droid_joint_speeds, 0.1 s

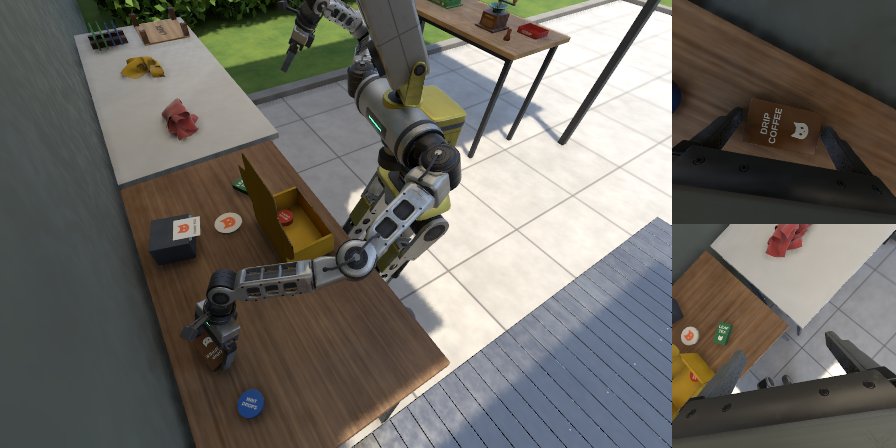R joints 86 122 -40 134 -74 98 41, 228 -443 336, 45 -21 -87, -42 -91 0, 110. L joints 68 25 -64 43 -131 67 42, 671 310 21, 38 16 -91, 40 -92 0, 110. Torso joints 383. Base. Camera 511 691 853, -25 -59 -77, -93 37 2

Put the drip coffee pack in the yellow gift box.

[0.00, 0.00, 0.00, 0.00, 0.00, 0.00, 0.00, 0.00, 0.00, -0.01, 0.00, -0.03, 0.01, -0.01, -0.02, 0.19, 0.000, 0.000, 0.000, 0.00]
